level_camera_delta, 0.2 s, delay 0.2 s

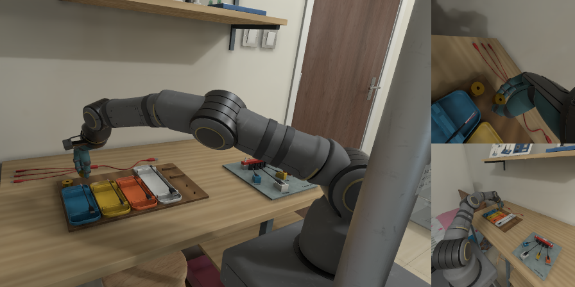R -332 373 724, 0 100 0, -68 0 73, 19, tips 13 23 105, 20 55 105, 5 55 105. Base. Camera 409, 3 33 94, 100 -9 0

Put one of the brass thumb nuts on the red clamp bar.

R500481500500500500485t501511496i499493498m500494498 B500500500
